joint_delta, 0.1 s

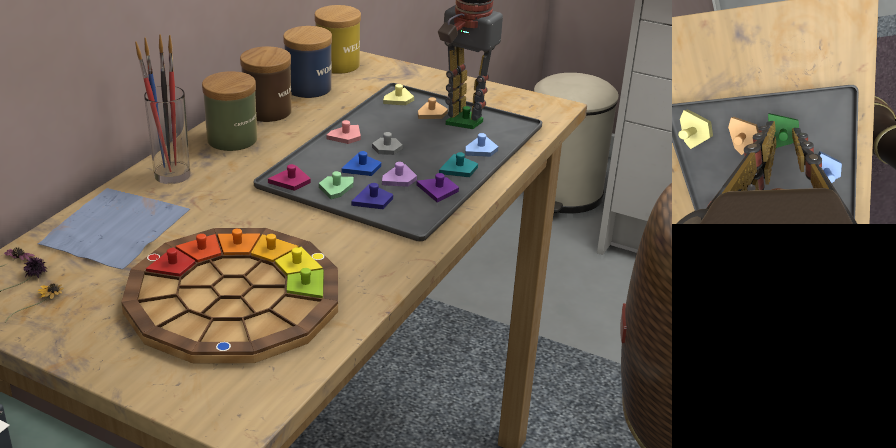R joints 49 36 27 72 0 44 65, 479 -507 888, 0 -1 -100, -92 40 -1, 27. Torso joints 263. Base. Camera 339 1233 1721, 18 -83 -53, -98 -21 0

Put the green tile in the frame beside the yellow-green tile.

R500502496503500499500473 B500500500
